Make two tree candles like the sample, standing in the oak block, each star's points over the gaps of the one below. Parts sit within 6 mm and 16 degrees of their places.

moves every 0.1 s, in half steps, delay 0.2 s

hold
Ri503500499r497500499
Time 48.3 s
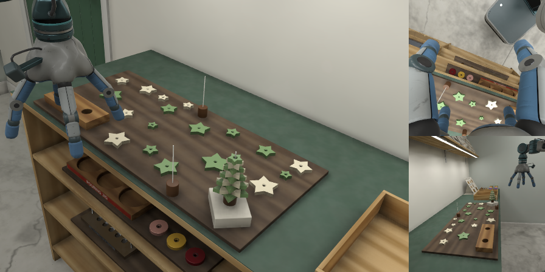C533 R445596404500600500458500591160t500407658i593500658m500593658r407500658e375540390

Ri511500495r489500495
Ri518500490r482500490
Ri521500487r479500487
hold
Ri512500491r488500491
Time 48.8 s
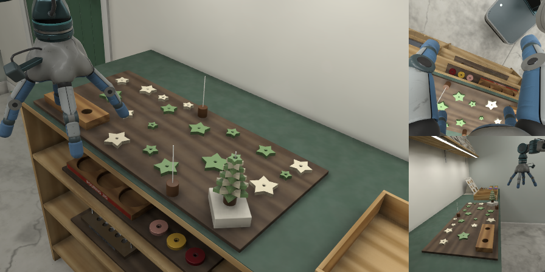C533 R445596404500600500458500591160t500407658i609500649m500593658r391500649e375540390

Ri509500493r491500493
hold
Ri504500497r496500497
B504500498
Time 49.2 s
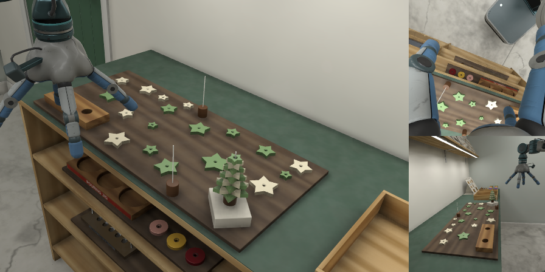C533 R445596404500600500458500591160t500407658i623500639m500593658r377500639e375540390

B513500494
B526500488
B538499483
B547499478
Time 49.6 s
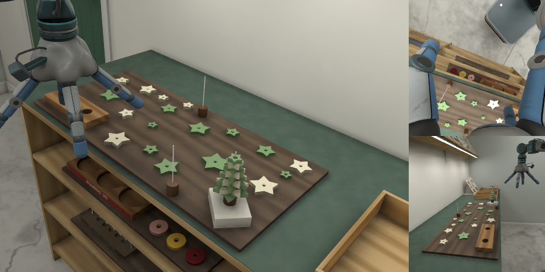C533 R453596404500600500460500592160t500407658i624500638m500593658r376500638e380540392

B555499476
B560499474
B561498472
R500500498 B560498472
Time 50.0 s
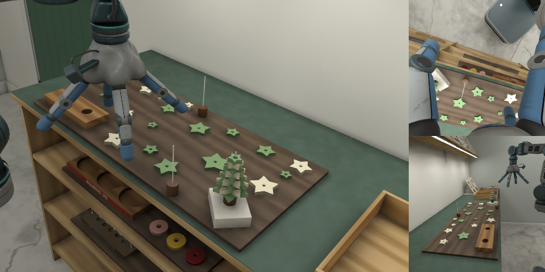C533 R478596404500600500467500595160t500407658i624500638m500593658r376500638e403540397

B556499476
B549499480
B540499482
B529499487
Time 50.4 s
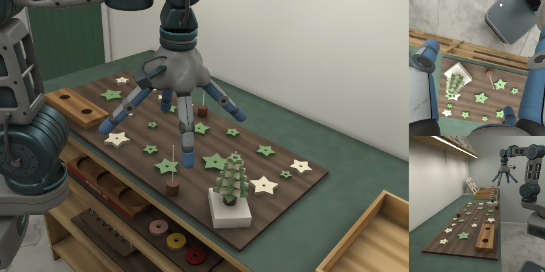C533 R501596401500600500475500597160t500407658i624500638m500593658r376500638e428540400

B516500494
R496498501 B505500502
B503500512
B506500525
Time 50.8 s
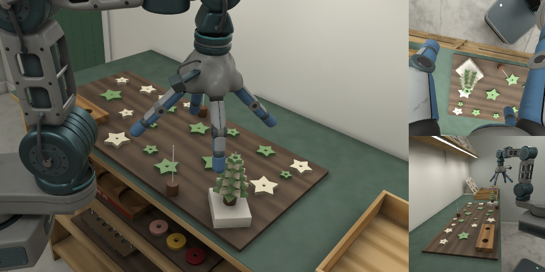C533 R507596401500600500476500597160t500407658i624500638m500593658r376500638e436540401

B510500538
R502500502 B512500550
R500498502 B515501560
B517501567
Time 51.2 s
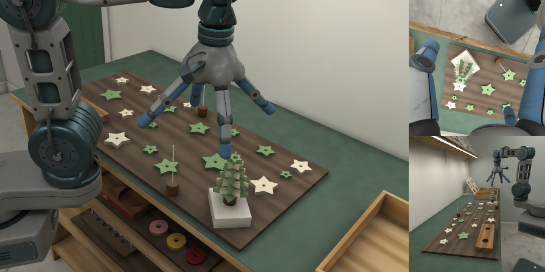C533 R510596415500600500466500594160t500407658i624500638m500593658r376500638e439540408

B518501571
R497498501 B519501573
R497498501 B519501574
B519501571
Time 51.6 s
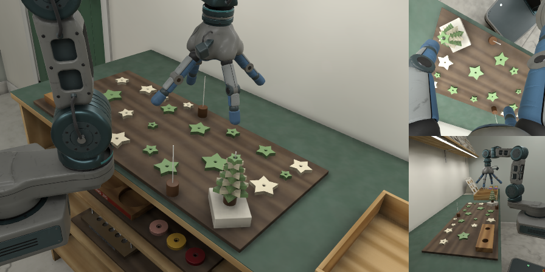C533 R509596448500600500444500583160t500407658i624500638m500593658r376500638e442540422

B517501565
B515501557
B512501546
R501502498 B509500533
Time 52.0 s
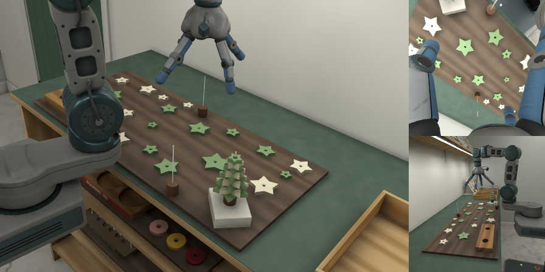C533 R504596471500600500431500572160t500407658i624500638m500593658r376500638e443540435

B505500519
B502500508
R501500496
hold
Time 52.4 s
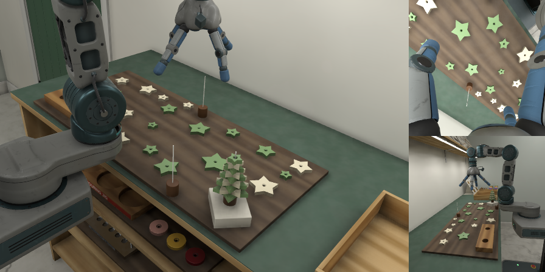C533 R501596480500600500426500567160t500407658i624500638m500593658r376500638e442540440

hold
hold
R500500497t500501500m500499500
R496506486t500512500m500488500
R493512469
